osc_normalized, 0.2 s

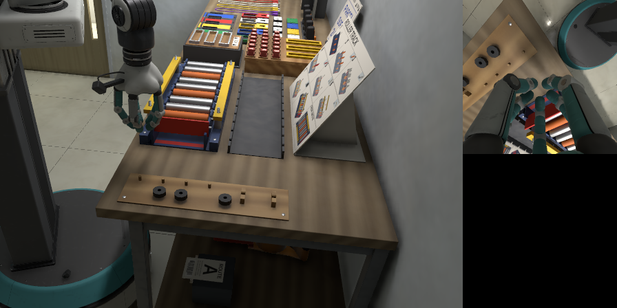R 281 -380 924, 0 -1 -100, 40 92 -1, 22, tips 0 -19 146, 18 -6 147, 11 15 146, -11 15 147, -18 -6 147. Base. Camera 221 -1242 1425, 26 78 -56, 96 -27 6

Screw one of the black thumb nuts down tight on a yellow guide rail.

[0.047, -0.112, -0.010, 0.000, 0.000, 0.050, 0.53, 0.000, -0.047, 0.000, 0.042, -0.014, -0.001, 0.027, 0.034, 0.001, -0.027, 0.035, 0.001, -0.041, -0.018, -0.001, 0.000, 0.000, 0.000]
